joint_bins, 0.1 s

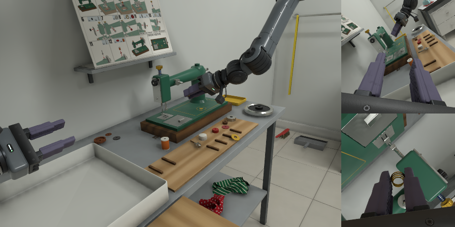R joints -24 42 -63 92 48 7 70, 226 -206 163, 85 29 -44, 1 83 55, 21. L joints 2 51 -84 49 62 93 -156, 153 328 225, 1 -100 0, -72 -1 -69, 38. Torso joints 690. Base. Camera -373 507 449, 66 -66 -36, -73 -68 -7

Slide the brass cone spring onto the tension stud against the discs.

124 122 132 123 134 137 140 53 128 128 128 128 128 128 128 103 128 128 128 128
